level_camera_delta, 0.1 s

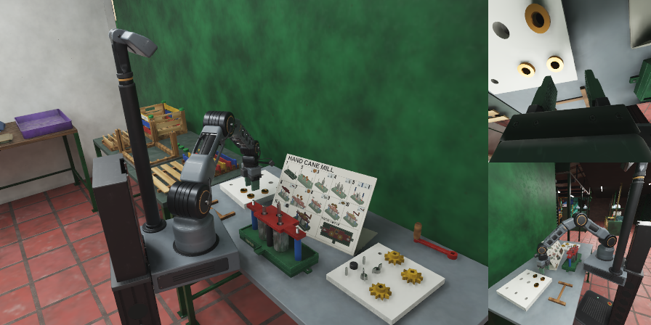R -20 811 1588, 0 100 -1, 46 -1 -89, 49. Base. Camera 918, -3 40 92, 100 7 0

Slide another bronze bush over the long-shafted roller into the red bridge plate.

R494517526501487500500
